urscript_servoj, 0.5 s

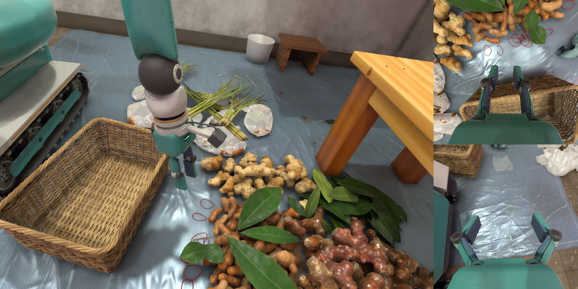R joints 8 68 107 86 31 0, 466 -11 206, 11 78 -62, 99 -10 5, 96. L joints 70 49 98 87 -5 83, 241 645 166, 11 25 -96, 89 -46 -2, 30. Torso joints 27. Camera 609 650 587, -75 10 -65, 1 99 14
servoj([0.1430, 1.1871, 1.8672, 1.5027, 0.5378, 0.0004]) # right
rq_move(0) # right
servoj([1.2270, 0.8594, 1.7046, 1.5243, -0.0821, 1.4402]) # left
rq_move(174) # left
set_torso([0.027])

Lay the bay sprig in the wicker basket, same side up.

servoj([1.0822, 0.9698, 1.5541, 1.5142, -0.3770, 1.8499]) # left
rq_move(205) # left
